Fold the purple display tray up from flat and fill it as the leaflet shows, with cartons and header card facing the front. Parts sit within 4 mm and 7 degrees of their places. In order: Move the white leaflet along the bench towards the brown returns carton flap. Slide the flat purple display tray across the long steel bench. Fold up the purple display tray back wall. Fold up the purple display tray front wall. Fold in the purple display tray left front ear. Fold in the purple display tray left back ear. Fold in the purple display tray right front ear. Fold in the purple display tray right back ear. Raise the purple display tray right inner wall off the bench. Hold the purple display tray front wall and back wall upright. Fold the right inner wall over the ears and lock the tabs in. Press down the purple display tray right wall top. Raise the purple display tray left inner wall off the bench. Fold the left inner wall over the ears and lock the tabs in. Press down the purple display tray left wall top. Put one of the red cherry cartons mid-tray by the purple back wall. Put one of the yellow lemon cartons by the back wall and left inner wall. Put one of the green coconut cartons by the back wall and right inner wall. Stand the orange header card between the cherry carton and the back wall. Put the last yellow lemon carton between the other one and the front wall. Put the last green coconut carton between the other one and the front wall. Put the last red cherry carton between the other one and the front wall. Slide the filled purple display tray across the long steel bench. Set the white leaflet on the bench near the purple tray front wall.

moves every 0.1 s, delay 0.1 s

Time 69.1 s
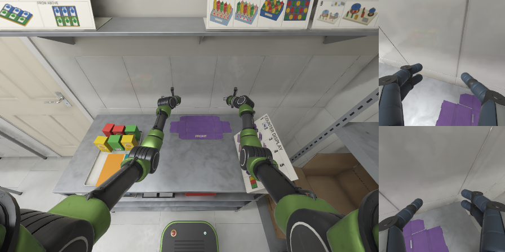C551 R581663448533550580594482472074t500454646i512545647m488545647e567629312 L465663447465550579594518530074t500546645i512455646m488455646e456630311 E500550

hold
hold
hold
hold
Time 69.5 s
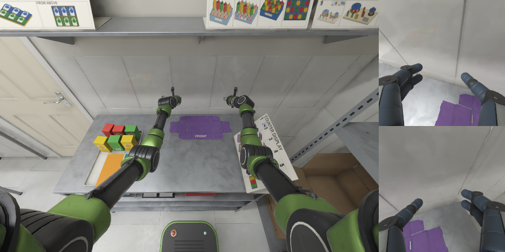C551 R581664448533550580594482472074t500454646i512545647m488545647e566628312 L465663447465550579594519530074t500546645i512455646m488455646e455629311 E500550

hold
hold
hold
hold
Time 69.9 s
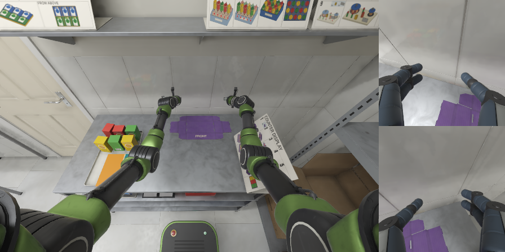C551 R581663448533550580594482472074t500454646i512545647m488545647e566629312 L465663447465550579594518530074t500546645i512455646m488455646e456629311 E500550

hold
R499499498 L499500498
R499502498e500501503 L499503498e500501503
R499508498e500507503 L499509498e500507503
